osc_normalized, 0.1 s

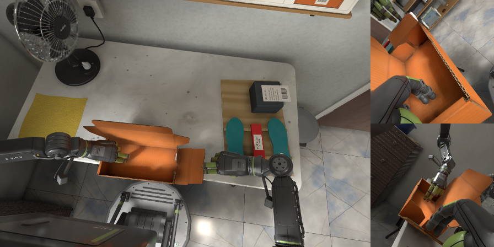R 276 -281 90, 0 43 -90, -3 90 43, 41, tips 15 19 124, 23 75 125, 6 75 125, -10 40 66, -21 39 60. L 285 104 17, 13 -2 -99, -3 100 -3, 73, tips 15 -3 124, 24 -90 126, 7 -91 125, -10 -40 66, -21 -39 59. Base. Camera 173 -187 809, 35 4 -94, 14 -99 1

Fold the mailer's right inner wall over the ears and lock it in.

[0.002, -0.019, -0.049, -0.026, 0.003, 0.000, 0.14, 0.000, 0.000, 0.000, 0.000, 0.000, 0.000, 0.000, 0.000, 0.000, 0.000, 0.000, 0.000, 0.000, 0.000, 0.000, 0.000, 0.000, 0.000, 0.000, 0.000, 0.000, -0.21, 0.000, 0.000, 0.000, 0.000, 0.000, 0.000, 0.000, 0.000, 0.000, 0.000, 0.000, 0.000, 0.000, 0.000, 0.000, 0.000, 0.000, 0.000]
